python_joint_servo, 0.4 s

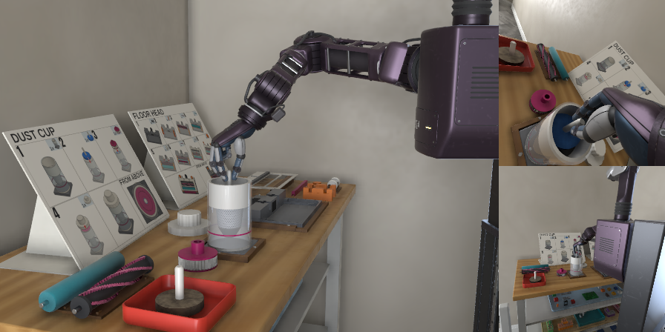R joints 105 52 -118 124 51 -57 76, 479 -137 164, 0 0 -100, 98 20 0, 6, tips 13 28 105, 20 46 106, 5 46 105, -8 36 47, -18 35 43. Torso joints 732. Base. Camera 451 968 381, -1 -98 -18, -100 1 0
arm.servo_j([1.828, 0.910, -2.052, 2.172, 0.884, -0.998, 1.323])
arm.gripper.move(0.006)
arm.move_thumb(0.013, 0.028, 0.105)
arm.move_index(0.020, 0.046, 0.106)
arm.move_middle(0.005, 0.046, 0.105)
arm.move_ring(-0.008, 0.036, 0.047)
arm.move_little(-0.018, 0.035, 0.043)
torso.move(0.732)
base.move(0.000, 0.000, 0.000)

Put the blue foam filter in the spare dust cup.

arm.servo_j([1.886, 0.886, -2.011, 2.172, 0.977, -1.065, 1.336])
arm.gripper.move(0.047)
arm.move_thumb(0.012, 0.007, 0.104)
arm.move_index(0.020, 0.068, 0.105)
arm.move_middle(0.005, 0.069, 0.105)
arm.move_ring(-0.008, 0.036, 0.050)
arm.move_little(-0.018, 0.035, 0.045)
